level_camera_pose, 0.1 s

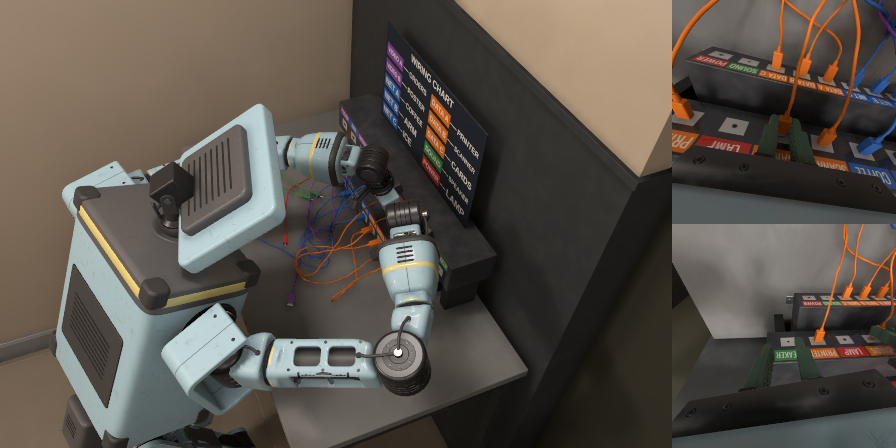R 208 1154 948, 27 94 22, -60 -1 80, 30. L 162 1228 1169, 31 94 12, -37 1 93, 16. Base. Camera 1388, 1 74 68, 100 -1 0
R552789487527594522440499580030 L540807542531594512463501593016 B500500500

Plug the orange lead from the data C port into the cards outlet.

L542807543531594512463501593000
